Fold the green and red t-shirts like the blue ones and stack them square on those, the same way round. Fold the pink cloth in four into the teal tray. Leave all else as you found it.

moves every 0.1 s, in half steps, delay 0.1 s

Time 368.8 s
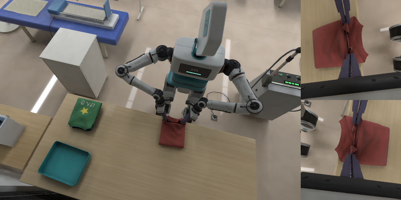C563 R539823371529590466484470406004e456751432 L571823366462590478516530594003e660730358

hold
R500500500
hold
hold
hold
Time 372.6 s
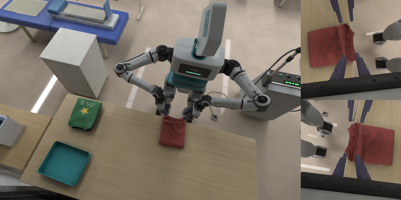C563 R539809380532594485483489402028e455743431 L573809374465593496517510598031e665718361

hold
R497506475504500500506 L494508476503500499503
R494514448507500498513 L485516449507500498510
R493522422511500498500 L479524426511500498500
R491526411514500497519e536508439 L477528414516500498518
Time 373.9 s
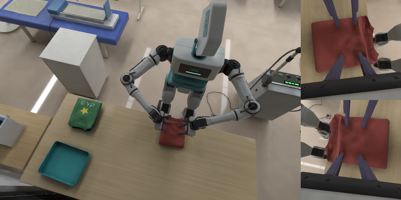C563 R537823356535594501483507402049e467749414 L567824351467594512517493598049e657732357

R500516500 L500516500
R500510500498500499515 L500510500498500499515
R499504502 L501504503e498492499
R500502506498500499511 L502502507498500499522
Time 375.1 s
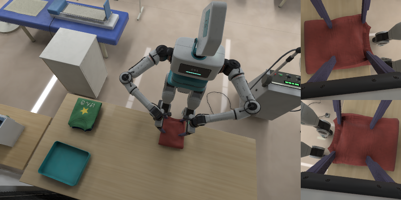C563 R538826362534594498483504401110e464750418 L568826357467594509517497598109e658731357

R501502513500500500500 L503502514500500500500
R502502511500500500506 L502502511500500500505
R503502510500500500500 L502502511
R502500507 L501502509
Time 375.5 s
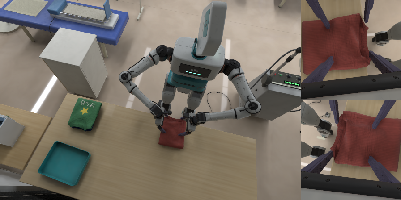C563 R538826364534594497483503401127e463750419 L568827359466594508517498598126e659731358

R500500504
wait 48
R500502500
R499504502 L501502503
R500504504500502500500 L500502504
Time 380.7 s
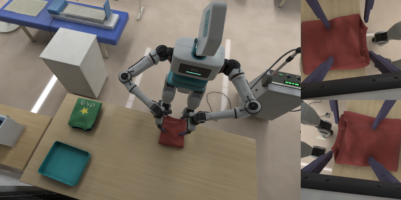C563 R539826365534594497483503401127e463750420 L568827360466594508517498598126e659730358

R502502507 L502502507501502498500
R505500510502504501500 L503502510501504498500
R505500515 L506502513502504501500
R507502520500504500500 L506502517502504501500
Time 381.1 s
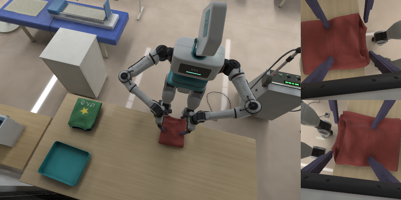C563 R539826367534594496481503402127e462750421 L569827361467594508519498598126e659730358

R510502525 L507502522
R510500530503504499500 L508502524503504499500
R509500531 L510502525
R509502527500502500500 L510502525e502492501
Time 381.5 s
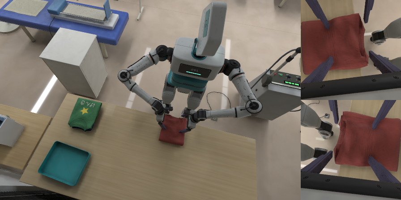C563 R541826372534594495478503402127e461751423 L570827366467594510522498598126e660730358

R507502522500502500500 L507502520500502500500
R504500512 L504502512
hold
L500502500503500499500
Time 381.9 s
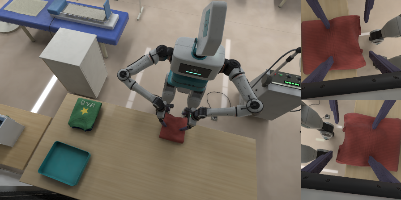C563 R542826376534594494477502403127e460750424 L572827369467594509523498597126e660729358

L500502500
R502502501
hold
hold
hold
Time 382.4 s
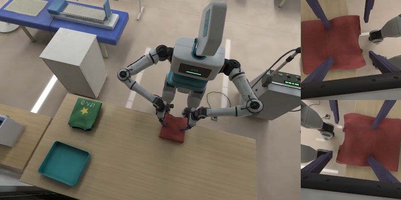C563 R542826376534594494477502403127e460751424 L572827369467594510523498597126e660729358

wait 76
R500498500 L502500501
R497484501 L504484501
R495468502 L504468500
R493458502 L505460498
R494460500 L505462498
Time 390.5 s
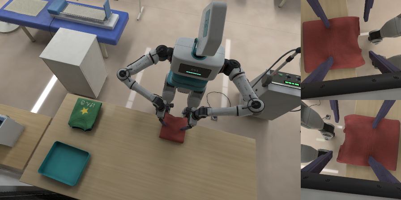C563 R542822377534594495477503403126e459748425 L572822369467594510523497597126e663726359

R496476500 L503476499
hold
hold
hold
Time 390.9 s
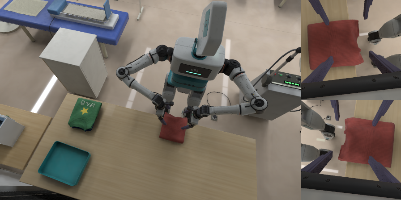C563 R541817377534594495477503403126e458747426 L573818369467594510523497597126e664724359

L500500500
B493500500
B479500500
B463500500
B453500500
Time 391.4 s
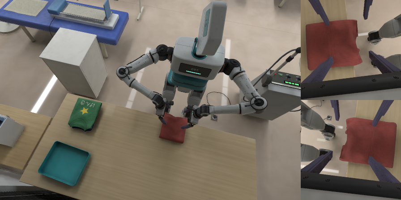C563 R542818382534594495477503403126e460747434 L574818374468594511523497597126e666724367

B450500500
B456500500
B468500500
B485500500
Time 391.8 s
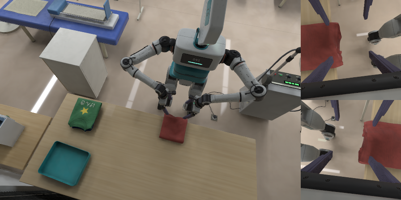C563 R547817402534594495477503403126e465747452 L579818395467594510523497597126e670724386

hold
L500502496
hold
hold
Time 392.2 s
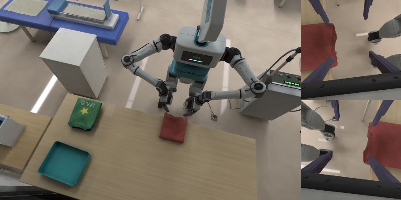C563 R547818403534594495477503403126e465747453 L580818396468594510523497597126e670724386

hold
hold
R500504500494500500500 L501504498494500504500
R501506498485498499497 L499506497488502508500
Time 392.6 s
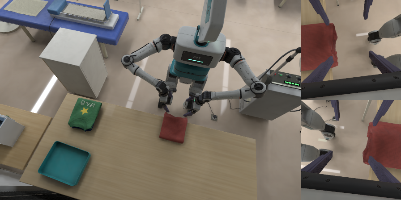C563 R547817403534594494477502403126e465747453 L580818396467594510523498597126e671724386

R499510497477496498500 L499508497482504512500
R498512495474496496500 L501510496477504515495
R497512497472496496500 L501512496475506516500
R497510497469496497495 L501510496475506516493
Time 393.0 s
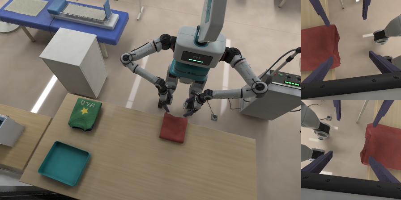C563 R547820403536591479480486403123e461749461 L580820395458591497525515596126e676727388

R495510496469496497500 L504510495476506517500
R493510497470496495500 L507510494476506519500
R493510497470496495500 L507510492474504518500
R493508497471496497497 L507508492475504516497
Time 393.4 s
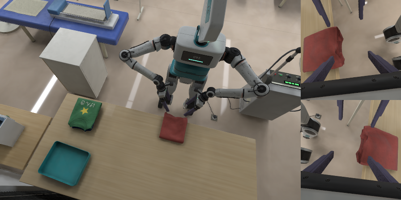C563 R546822402540583460482464408119e458751473 L581822394446583483526535590119e685738392

R490508498473496498500 L507506492477504515500e545556534
R490506498475496497500 L506502496481506516500e555570551
R492506499480496497500 L505502498482504514500e558588567
R493504497484498498500 L503502499485504511500e552594578
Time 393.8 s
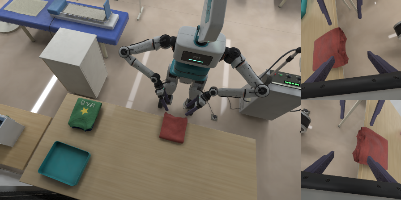C563 R544824402543572446484447417116e457752481 L582823393437572472524552582116e697753403

R493504497485498499500 L507504494488502508500e542588585
R494502498488498498497 L506504496489502506497e533580586
R494502500488498498500e503514531 L508504497489502506496e526572587
R497502501485498499496e508528541 L508504495488500508500e521560585
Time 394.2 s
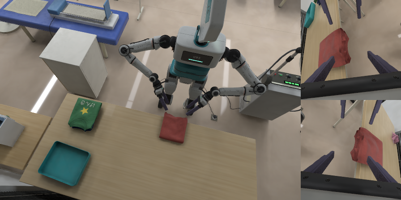C563 R543824401545566440484439422116e457753487 L583824392432566467522561576115e704770421

R497502501485498499500e512536547 L508504495488500508500e514548580
R492502499487498499500e515534551 L508502495488502508500e511540573
R492504499488498498500e516532549 L508504495489502506500e507530565
R490504498486498497497e515526544 L508504497488502508497e507522559
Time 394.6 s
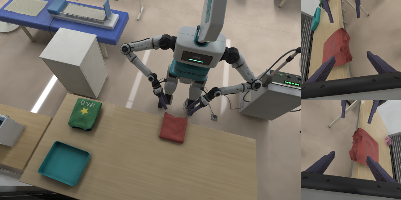C563 R541825402547559434485432428112e460760497 L586825391428559463520568571112e706779436

R485504499482496495500e514516542 L513504494487504512500e513506550
R483506500481494495494 L516506493485508516494e519490533
R486506497486490492500 L512504490492510514500e519478501
R485504490493490491500 L510504485500510511500e514468473
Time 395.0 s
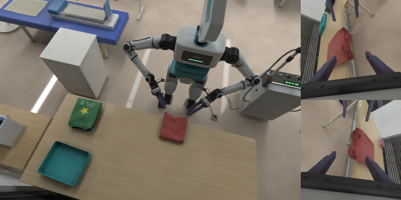C563 R538826401553547430485423437103e461761503 L588826389420547462516576563103e710777442

R482502485497490490500 L509504482503512510500e513460456
R481504488499490491497 L512504481501512509497
R476502489499490491500e484462453 L513502477501510509500
R476502489499490491500e487466454 L513500477503508508500
